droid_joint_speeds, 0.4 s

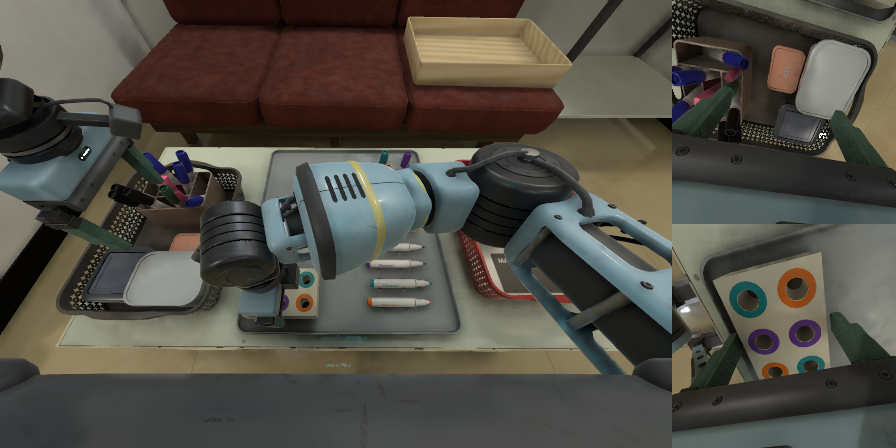R joints 123 -4 -93 103 76 -92 17, 410 101 43, 0 -1 -100, 100 0 0, 98. L joints 119 62 -57 124 92 -109 -31, 501 302 184, 0 0 -100, -100 -1 0, 110. Torso joints 26. Base. Head 0 60. Camera 310 0 466, 50 0 -87, 0 -100 0

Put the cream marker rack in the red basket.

[-0.01, 0.00, 0.00, -0.01, 0.00, 0.00, -0.01, 0.33, 0.00, 0.00, 0.00, 0.00, 0.00, 0.00, 0.00, 0.00, 0.000, 0.000, 0.000, 0.000, 0.00, 0.00]
